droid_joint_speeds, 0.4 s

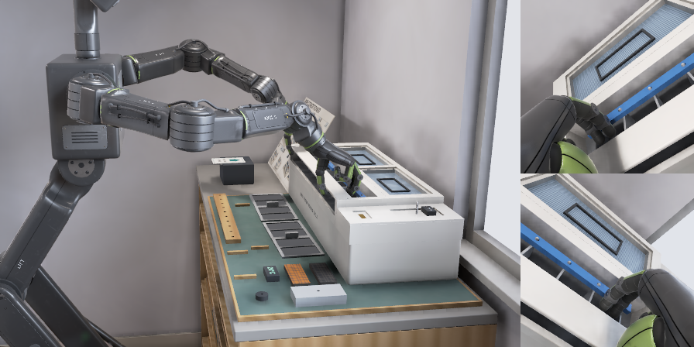R joints 83 49 -86 85 59 -57 45, 629 -268 180, 5 1 -100, 100 1 6, 49, tips 16 15 124, 24 79 126, 7 80 126, -10 41 59, -21 40 53. L joints 102 32 -116 85 62 -50 69, 635 163 182, 6 1 -100, -100 0 -6, 48, tips 15 -16 124, 24 -79 125, 7 -79 125, -10 -42 59, -21 -40 53. Torso joints 449. Base. Camera 196 -1763 639, 15 95 -26, 99 -16 1

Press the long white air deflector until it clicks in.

[0.07, 0.06, 0.02, 0.15, 0.04, -0.19, 0.05, 0.50, -0.003, 0.004, 0.000, 0.000, 0.000, 0.000, 0.000, 0.000, 0.000, 0.000, -0.004, 0.012, 0.001, 0.002, 0.008, 0.11, 0.06, -0.02, 0.12, 0.16, -0.05, -0.08, 0.50, 0.000, 0.000, 0.000, 0.000, 0.000, 0.000, 0.000, 0.000, 0.000, 0.000, 0.002, 0.011, -0.002, -0.002, 0.006, 0.003, 0.000, 0.000, 0.000]
